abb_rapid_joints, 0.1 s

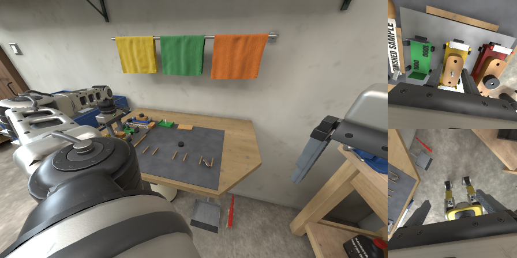R joints 120 10 -78 103 -57 98 -81, 278 29 281, 0 0 -100, 0 -100 0, 110. L joints 86 116 -95 59 96 -83 -107, 73 750 55, 0 0 -100, -76 -65 0, 44. Torso joints 415. Base. Head 56 32. Camera 90 74 430, 47 70 -54, 83 -56 0
T_ROB_R: MoveAbsJ [119.8,9.9,-78.4,103.4,-57.3,97.9,-81.1], vmax, fine, tool0;
T_ROB_R: g_MoveTo 110.0;
T_ROB_L: MoveAbsJ [85.7,116.4,-95.3,59.3,96.3,-83.0,-106.7], vmax, fine, tool0;
T_ROB_L: g_MoveTo 44.2;
Set_torso [415.3];
Set_base [0.0,0.0,0.0];
Set_head [56.0,32.4];

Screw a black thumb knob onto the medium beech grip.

T_ROB_L: MoveAbsJ [85.0,116.6,-93.4,59.6,95.9,-84.2,-106.6], vmax, fine, tool0;
